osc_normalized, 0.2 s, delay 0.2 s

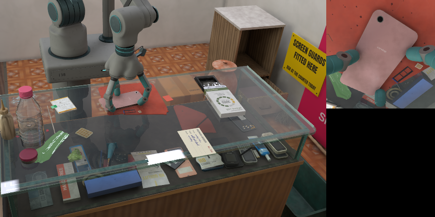R 465 112 23, -3 -1 -100, 99 14 -3, 90, tips 0 -50 179, 50 28 178, -50 28 178. Camera 1498 -181 734, -76 32 -57, 35 94 7

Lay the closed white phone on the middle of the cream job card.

[-0.002, 0.000, 0.063, 0.010, -0.016, 0.003, 0.18, 0.000, 0.000, 0.000, 0.000, 0.000, 0.000, 0.000, 0.000, 0.000]
